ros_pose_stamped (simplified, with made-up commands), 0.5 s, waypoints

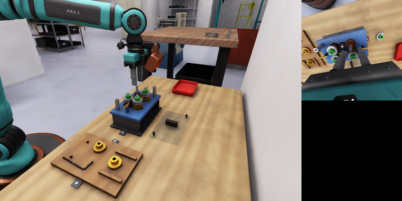R 692 258 156, 0 0 -100, 10 100 0, 37. Camera 951 -309 412, -29 82 -49, 94 33 0
pose: {position: {x: 0.6924, y: 0.2581, z: 0.1562}, orientation: {x: -0.049, y: -0.999, z: -0.001, w: 0.001}}
gripper: {position: 0.0374}

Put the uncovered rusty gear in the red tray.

pose: {position: {x: 0.6920, y: 0.2539, z: 0.1030}, orientation: {x: -0.048, y: -0.999, z: -0.002, w: 0.000}}
